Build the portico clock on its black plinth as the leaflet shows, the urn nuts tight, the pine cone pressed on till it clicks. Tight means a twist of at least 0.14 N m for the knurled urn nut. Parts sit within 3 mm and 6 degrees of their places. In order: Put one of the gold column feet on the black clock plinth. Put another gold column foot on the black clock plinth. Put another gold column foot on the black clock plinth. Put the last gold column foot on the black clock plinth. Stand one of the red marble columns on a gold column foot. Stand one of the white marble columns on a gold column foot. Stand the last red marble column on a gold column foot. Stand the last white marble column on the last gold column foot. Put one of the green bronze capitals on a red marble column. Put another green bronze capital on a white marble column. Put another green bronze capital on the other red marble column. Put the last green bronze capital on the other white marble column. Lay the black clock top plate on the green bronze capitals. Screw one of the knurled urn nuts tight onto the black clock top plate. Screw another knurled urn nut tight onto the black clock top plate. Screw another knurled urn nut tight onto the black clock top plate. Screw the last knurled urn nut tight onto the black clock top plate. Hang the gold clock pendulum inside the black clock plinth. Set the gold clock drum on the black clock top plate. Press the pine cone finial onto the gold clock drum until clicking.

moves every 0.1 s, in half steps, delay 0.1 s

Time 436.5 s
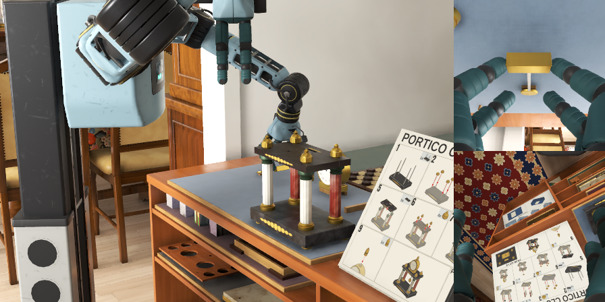C515 R501546555500600500502500600112t519434631i519566631m481566631r481434631e470520491 L532633737482593533412500452037t518526631i519473631m481478630r481522630e477544737

L489452517526500514500
L488458518526500514500
L488462518526500514500
L488470518525500513500
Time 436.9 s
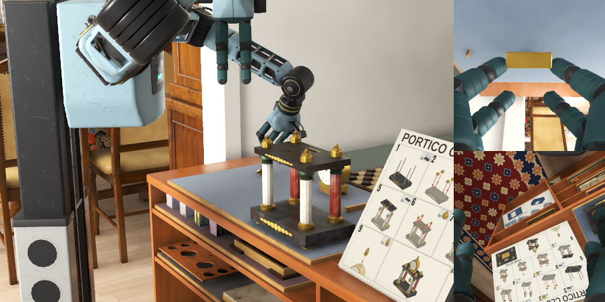C515 R500546555500600500502500600112t519434631i519566631m481566631r481434631e470520491 L530625741475585547412500452037t518526631i519473631m481478630r481522630e479543737

L489474517523500512500
L492482511516500509500
hold
L497496501
